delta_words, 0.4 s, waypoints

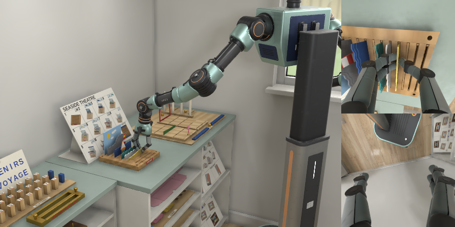R 755 812 2150, 0 100 0, -79 0 61, 126, tips 0 -75 146, 12 74 147, -12 74 147. L -143 833 1906, -13 99 7, 87 15 -47, 1, tips 0 9 145, 12 -9 146, -12 -9 146. Base. Camera 882, 0 32 95, 100 0 0

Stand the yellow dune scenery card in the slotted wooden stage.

R right 0t500500500i500500500m500500500 L right 3 up 6 near 2 tipaway 0 open 14t500506500i500492500m500493500 B500500500
